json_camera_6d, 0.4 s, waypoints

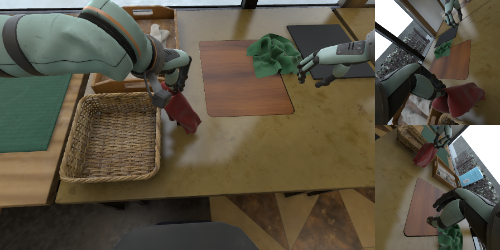R 295 -105 438, 3 41 91, -89 -41 21, 23, tips 13 21 104, 18 57 105, 3 57 105. L -18 -87 407, 4 42 91, -63 72 -31, 0, tips 10 -29 105, 19 -37 104, 4 -40 105. Base. Head -3 46. Camera 482, 1 -48 -88
{"right": {"position": [0.295, -0.105, 0.438], "rotation": [-0.456, 0.817, -0.354, -0.890, -0.407, 0.208], "gripper": 0.023, "thumb": [0.013, 0.021, 0.104], "index": [0.018, 0.057, 0.105], "middle": [0.003, 0.057, 0.105]}, "left": {"position": [-0.018, -0.087, 0.407], "rotation": [0.778, 0.556, -0.293, -0.627, 0.716, -0.306], "gripper": 0.000, "thumb": [0.010, -0.029, 0.105], "index": [0.019, -0.037, 0.104], "middle": [0.004, -0.040, 0.105]}, "base": [0.000, 0.000, 0.000], "head": [-0.052, 0.801]}

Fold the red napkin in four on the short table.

{"right": {"position": [0.295, -0.105, 0.438], "rotation": [-0.456, 0.817, -0.354, -0.890, -0.407, 0.208], "gripper": 0.023, "thumb": [0.013, 0.021, 0.104], "index": [0.018, 0.057, 0.105], "middle": [0.003, 0.058, 0.105]}, "left": {"position": [-0.001, -0.044, 0.417], "rotation": [0.778, 0.556, -0.293, -0.627, 0.716, -0.306], "gripper": 0.000, "thumb": [0.014, -0.046, 0.099], "index": [0.017, -0.031, 0.101], "middle": [0.004, -0.036, 0.103]}, "base": [0.000, 0.000, 0.000], "head": [-0.051, 0.801]}
